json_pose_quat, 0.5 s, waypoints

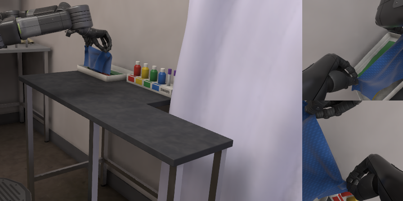R 661 -108 159, 41 -39 -82, 91 24 34, 0, tips 14 38 123, 21 50 125, 5 48 123, -12 47 122, -28 49 109. L 661 70 161, 17 3 -98, -96 23 -16, 0, tips 17 -47 125, 21 -61 125, 3 -52 127, -13 -49 122, -27 -51 109. Base. Camera -440 -1618 445, 66 69 -28, 73 -68 7
{"right": {"position": [0.661, -0.108, 0.159], "rotation": [0.296, 0.617, 0.729, -0.015], "gripper": 0.000, "thumb": [0.014, 0.038, 0.123], "index": [0.021, 0.050, 0.125], "middle": [0.005, 0.048, 0.123], "ring": [-0.012, 0.047, 0.122], "little": [-0.028, 0.049, 0.109]}, "left": {"position": [0.661, 0.070, 0.161], "rotation": [0.077, -0.617, 0.782, -0.043], "gripper": 0.000, "thumb": [0.017, -0.047, 0.125], "index": [0.021, -0.061, 0.125], "middle": [0.003, -0.052, 0.127], "ring": [-0.013, -0.049, 0.122], "little": [-0.027, -0.051, 0.109]}, "base": [0.000, 0.000, 0.000]}

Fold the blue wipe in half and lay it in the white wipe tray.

{"right": {"position": [0.671, -0.108, 0.133], "rotation": [0.285, 0.614, 0.735, -0.023], "thumb": [0.017, 0.048, 0.119], "index": [0.020, 0.041, 0.121]}, "left": {"position": [0.672, 0.071, 0.135], "rotation": [0.064, -0.616, 0.785, -0.031], "thumb": [0.016, -0.063, 0.119], "index": [0.020, -0.055, 0.123], "middle": [0.004, -0.043, 0.123], "little": [-0.028, -0.051, 0.109]}}
